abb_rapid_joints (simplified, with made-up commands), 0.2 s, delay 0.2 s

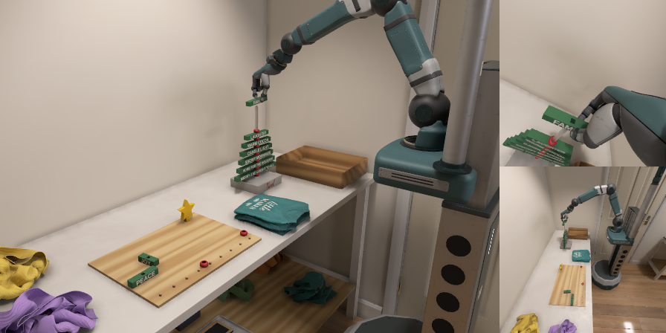R joints 0 21 97 23 13, 671 19 1101, 5 14 -99, 98 -19 2, 8, tips 16 31 124, 16 61 125, 7 45 62. Torso joints 647. Base. Camera -277 1249 1371, 59 -73 -33, -78 -63 0
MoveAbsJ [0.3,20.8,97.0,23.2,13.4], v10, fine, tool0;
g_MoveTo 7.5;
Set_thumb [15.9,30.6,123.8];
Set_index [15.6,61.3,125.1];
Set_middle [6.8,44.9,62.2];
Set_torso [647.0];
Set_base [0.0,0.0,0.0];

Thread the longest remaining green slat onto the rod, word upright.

MoveAbsJ [0.2,22.1,96.6,23.0,12.2], v30, fine, tool0;
g_MoveTo 0.0;
Set_thumb [14.9,39.6,121.8];
Set_index [17.3,51.8,122.4];
Set_middle [6.8,45.0,62.1];
